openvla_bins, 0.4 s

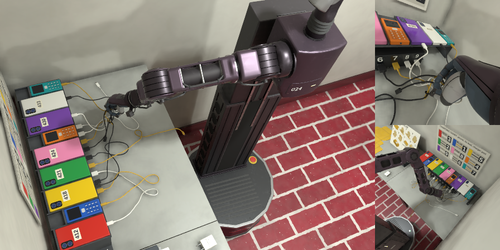R -287 -39 1572, -32 64 70, -83 -54 11, 0, tips 15 36 91, 15 46 93, 6 38 53, -8 36 47, -18 35 42. Base. Camera 1450, 12 -52 -84

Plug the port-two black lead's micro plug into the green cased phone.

145 134 117 129 124 121 0 128 128 128 128 128 128 128 128 128 128 128 128 128 128 128 128 128 128
